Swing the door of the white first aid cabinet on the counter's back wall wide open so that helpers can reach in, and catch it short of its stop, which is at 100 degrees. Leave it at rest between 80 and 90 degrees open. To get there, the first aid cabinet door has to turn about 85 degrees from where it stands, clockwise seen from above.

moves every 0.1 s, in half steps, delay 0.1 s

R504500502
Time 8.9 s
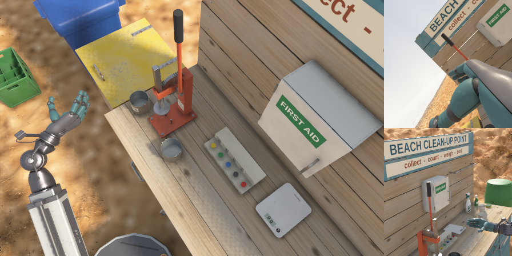C565 R399700368488497599597479511093t515490622i521603619m504605623r487605619l472601598e387721294

R515498504500502500500t500504500i500497501m500496500r500496500l500498501
R535494507498504501500t500507500i500494502m500493500r500493500l500495503
R558488511500508503500t500510500i500491503m500490500r500490500l500493504
R580482513500510503500t500510500i500490503m500489500r500490500l500493503
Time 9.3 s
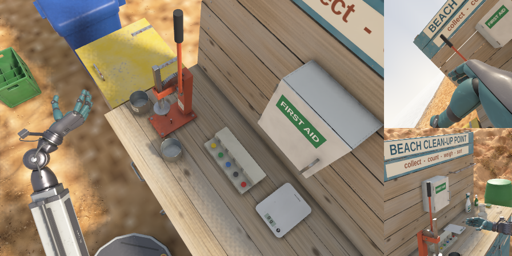C565 R406698369491497600598480508086t515497622i521597621m504598623r488598620l472597601e391720296

R597478513498512504500t500511500i500490502m500489500r500490500l501493503
R609478509498514504500t500511500i500489501m500489500r500490500l501493503
R616478506498514504500t500510500i500489501m500489500r500489500l500494502
R618478502498514504500t500507500i500489500m500489500r500489500l500493502
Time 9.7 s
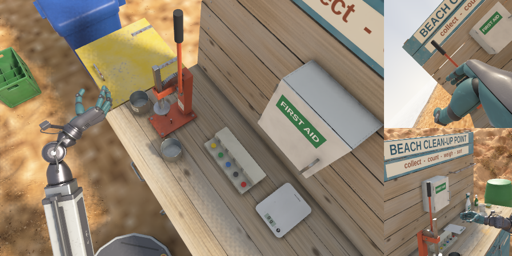C565 R429694371500498600598483500058t515510622i521583623m504584623r488585620l472588605e405714299

R619482496498514504500t500506500i500490500m500490500r500489500l500492502
R620484493498514504500t500505500i500492500m500495500r500495500l500493502
R619486489500512503500t500506500i500498500m500495500r500495500l500493502
R616488486500512503500t500507500i500498500l500498500
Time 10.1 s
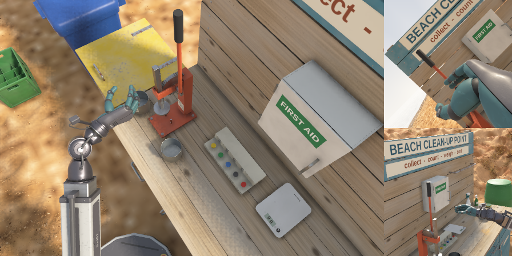C565 R452690370508499600599485492042t515517622i521573623m504575623r488575620l472580607e418711300

R617490480498514504500t500501499i500496499l500497500
R618492477498512504500t501512497i500490499m500495499l500497500
R617494473498512504500t500501500i499500500m500500499
R615496470500512503500t500505499i500499500m500499499
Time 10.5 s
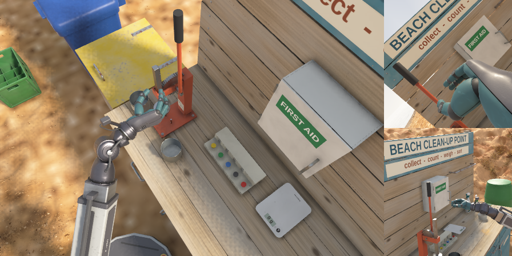C565 R481688364517500598598488483027t516526621i521567623m504570622r488573620l472575607e440707298

R612500466500512503500t499497501i500505500m500502500
R613504464498512504500m500501501
R612506459498512504500
R609506456498514504500
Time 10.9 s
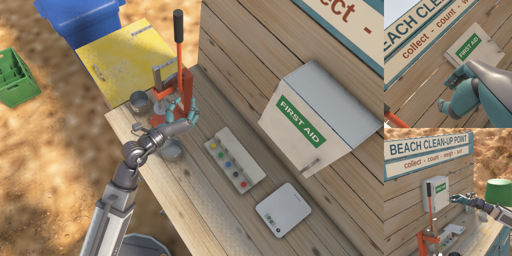C565 R503688356524501597597489476033t515524622i521572623m504572623r488573620l472575607e453706295

R607510453498514504500
R605514450498512504500
R602514446500512503500
R603516444500514503500
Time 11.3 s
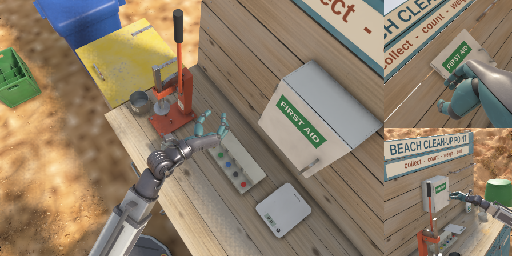C565 R529690343533503594594492467034t515523622i521572623m504572623r488573620l472575607e473707288

R599520442498514504500
R597524440496514505500
R593526438498516504500
R591526435498516504500
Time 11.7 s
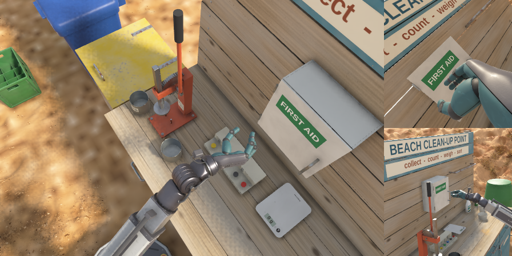C565 R549694331541505591591494459034t515523622i521572623m504572623r488573620l472575607e485708282

R588530434496518505500
R588532434498520507500
R585536434499520506500
R583538433498522507500
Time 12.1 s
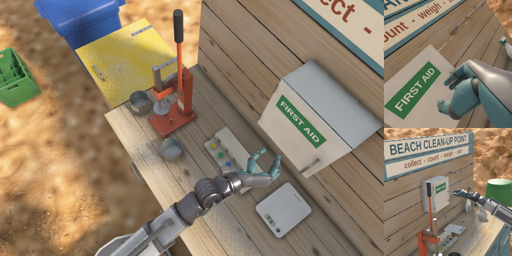C565 R571702313554508584584497446034t515523622i521572623m504572623r488573620l472575607e502713273

R575538439498524507500
R563538451498524507500
R547532465496522505500
R530524477496518505500
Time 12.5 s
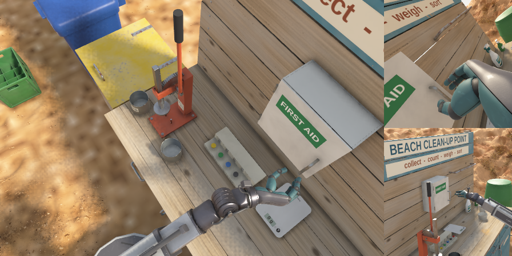C565 R585710301565512575576499435034t515523622i521572623m504572623r488573620l472575607e510716270

R517514490498512504500
hold
hold
hold
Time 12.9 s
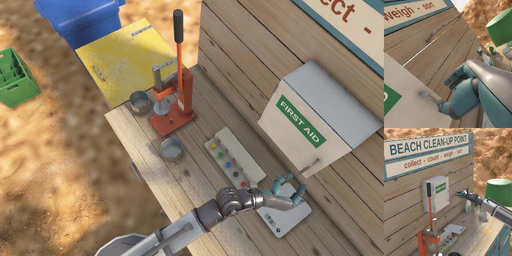C565 R588712298570514570571500429034t515523622i521572623m504572623r488573620l472575607e513717271

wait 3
R499502506
hold
R499500506
hold
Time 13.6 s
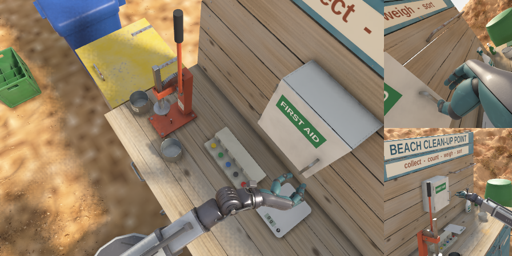C565 R588712299570514570571500429034t515523622i521572623m504572623r488573620l472575607e513717272

R500500503
R502502506t500502500i500501500m500497500r500497500l500493501
R512504516t500505500i500498500m500495500r500494500l500490501
R524508529m500495500r500494500l501493500
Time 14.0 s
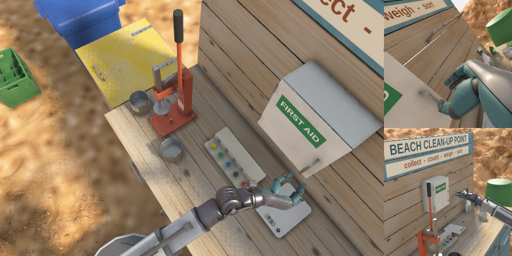C565 R588713299570514570571500429033t515524622i521572623m504571623r488572620l472573608e513718272

R538510541t500504500m500495500r500494500l501500500
R543510548t500504500i500498500m500495500r500494500l500501500
R538510544t500504500i500498500m500495500r500494500l500497500
R532508536t500504500m500495500r500494500l500501500
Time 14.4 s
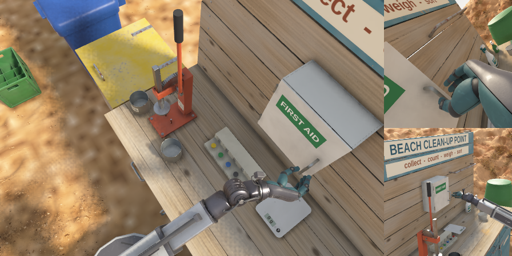C565 R597715308570514570571500429022t515530622i521570623m504563623r488563620l472567608e522719281

R523504528t500504500i500498500m500495500r500494500l500501500
R514502519t500504500i500498500m500494499r500499499l500498500
Rt500504500i500498500m500494500r500500499l500502500
R501500504t500504500i500498500m500495500l500501500
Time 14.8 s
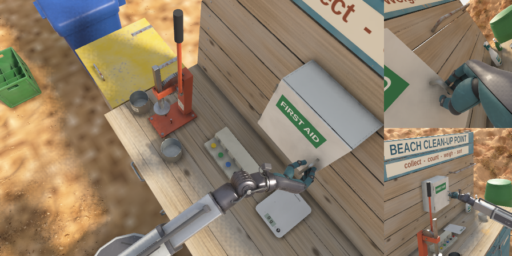C565 R602716313570514570571500429012t515535622i521567623m504557623r488558620l472566608e526719285

Rt500504500i500498500m500495500l500498500
Rt500504500i500498500m500497500l500502500
Rt500504500i500497500m500499500l500502500
Rt500504500l500499500
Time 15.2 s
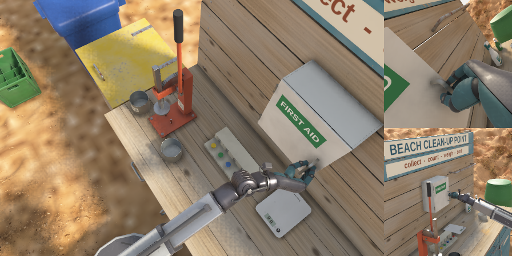C565 R602716313570514570571500429005t515539622i521565623m504552623r487559619l472566608e526719285

Rt500504500i500497500m500500499l500502500
Ri500497500
Ri500497500l500500499
Ri500497499l500501500
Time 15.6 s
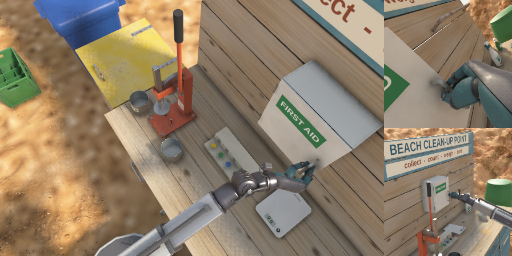C565 R602716313570514570571500429000t516544622i521562623m504553623r487559619l472569608e526719285

Ri500496499l500499500
Ri500499500l500496500
Ri500501500l500499500
Rt500503498i500503500l500498500
Rt501514493i500497499m500496498r500498500l500495500
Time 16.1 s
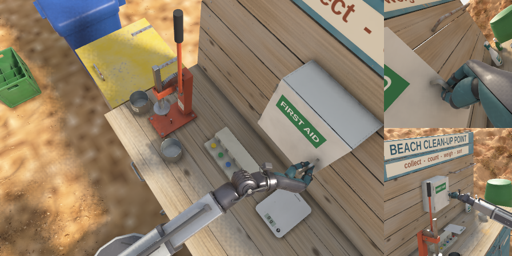C565 R602716313570514570571500429000t516544622i521559622m504553623r487559619l472566608e526719285

Rt503524487i499490497m501493497r500497499l500492500
Rt504527483i499485495m501490495r501496499l500490499
Rt504524485
Rm500490495l501497499
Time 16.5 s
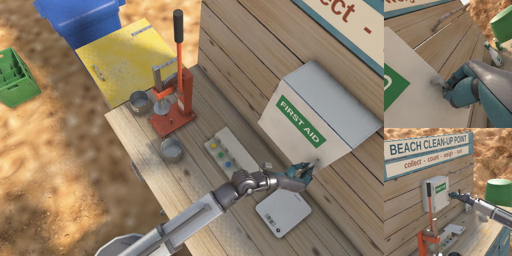C565 R602716313570514570571500429000t516549619i520558622m504551622r488556619l471560608e526719285

Rm500491496r500498499l502498500
Rt504524485m501492496l502499500
R496500498
R492500496501502502500l501497499
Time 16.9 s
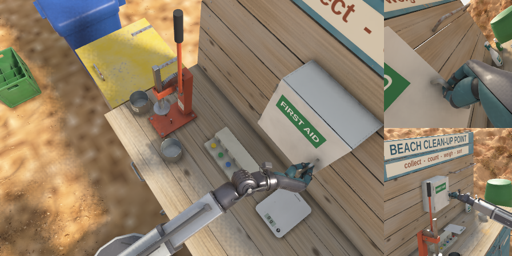C565 R602716313570514570571499429000t516549619i520558622m503551622r488556618l472560608e526719285

R482500493501504502500l500496499
R468500487500508500500l500497500
R448500481500512500500m501491495l501500500
R430500480503514500500t504523486l501499500
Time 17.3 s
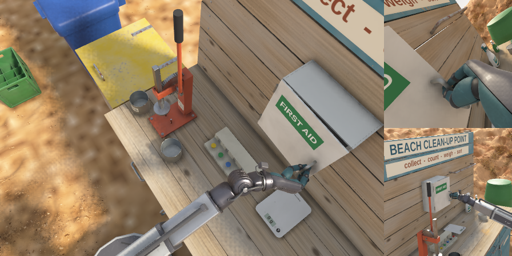C565 R596716311574514566567499426000t516550619i520558622m504551622r488556618l472560608e520720285

R418500481503518500500t504524485m501492496r500499500l501497499
R408500484500520500500m500494497l500496499
R401500491500522500500m500494497l499498500
R398500501501522502500r500499500l500501500
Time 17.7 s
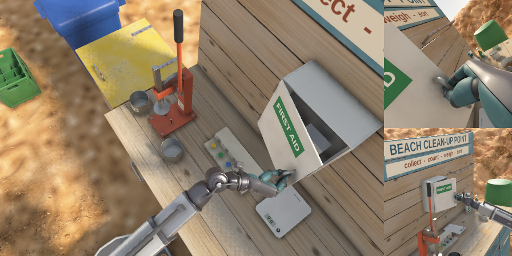C565 R579716307581514557557499418000t516551619i520559622m504549621r488555618l472559607e506720286

R398500511501522502500l501500500
R400500520500522500500l501497499
R402500528500522500500r500499500
R403502537500522500500l500499500
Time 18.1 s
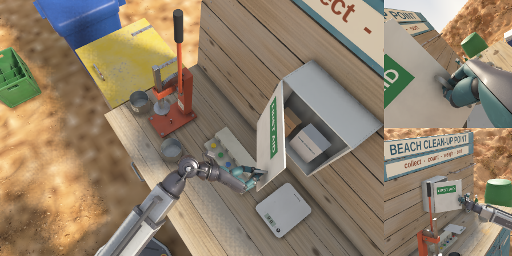C565 R554716310591514540541500409000t516551619i520559622m504549621r488554618l473559607e482721297

R406502545500522500500l500501500
R411500554500522500500r500499500
R417500559503522500500l500499500
R425500563503520500500l499500500
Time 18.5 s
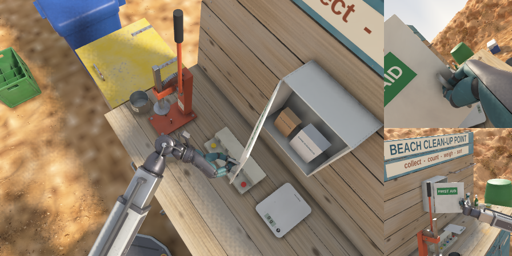C565 R537716319595514526526500404000t516551619i520559622m504548621r488553618l473560607e471721310

R437500562500518500500r500499499
R449500555500514500500l500499500
R463500545500512500500r500499500l501500500
R475500531500508500500r500500501l501499500
